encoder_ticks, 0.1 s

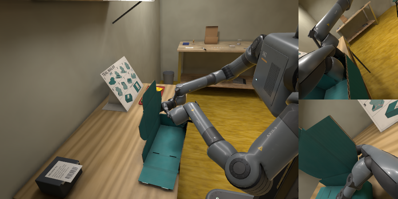R joints 15 46 -34 94 132 -17 1, 576 -85 960, 7 99 -14, 99 -8 -9, 96, tips 13 -22 116, 30 118 116, 6 119 118, -19 119 114. L joints 32 32 -59 107 70 -47 -35, 427 -96 910, 0 -26 -97, 3 97 -26, 4, tips 16 -38 122, 25 -58 124, 6 -59 124, -14 -61 121. Torso joints 766. Base. Camera 417 685 1506, 22 -85 -49, -97 -22 -4
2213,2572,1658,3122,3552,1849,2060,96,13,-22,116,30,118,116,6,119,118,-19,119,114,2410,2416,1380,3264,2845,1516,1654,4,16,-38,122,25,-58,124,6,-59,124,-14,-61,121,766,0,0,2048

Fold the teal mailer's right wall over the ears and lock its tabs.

2193,2584,1698,3130,3581,1820,2028,96,3,-27,112,31,117,117,6,119,118,-19,119,113,2409,2419,1381,3267,2844,1516,1656,0,23,-72,104,23,-39,115,6,-46,119,-14,-54,119,766,0,0,2048
